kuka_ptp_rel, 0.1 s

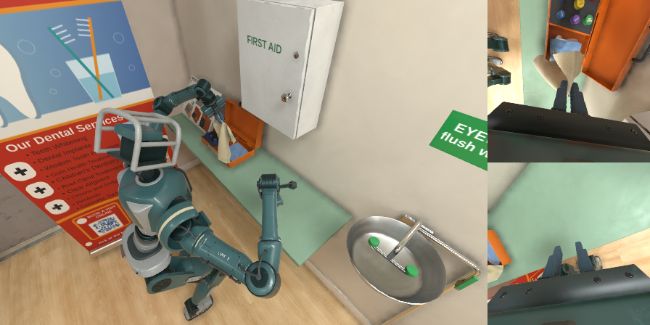R joints 110 73 -91 122 -82 82 66, 418 -267 155, 32 20 -93, -23 -93 -28, 27. L joints 119 44 -79 98 99 -106 -34, 464 200 303, 34 0 -94, 94 0 34, 8. Torso joints 266. Base. Camera -4 -684 935, 41 60 -69, 81 -59 -4

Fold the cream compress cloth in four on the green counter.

R: PTP_REL {A1 -0.26, A2 0.04, A3 0.25, A4 -0.94, A5 1.21, A6 -0.44, A7 -4.39}
L: PTP_REL {A1 1.33, A2 -0.40, A3 -1.39, A4 -0.30, A5 0.86, A6 0.63, A7 0.15}
L: GRIP(4.6)
